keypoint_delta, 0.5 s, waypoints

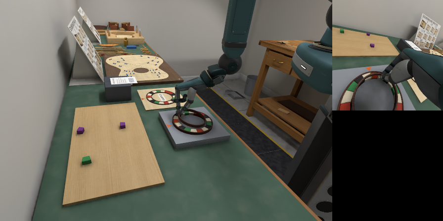R 71 366 623, -22 94 -28, -90 -9 42, 0, tips 16 37 125, 17 50 125, 6 45 63. Base. Camera 429, 3 51 86, 100 -6 0

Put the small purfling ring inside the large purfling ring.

R502508500503499498503500499t503516494i501494497m500500500 B500500500
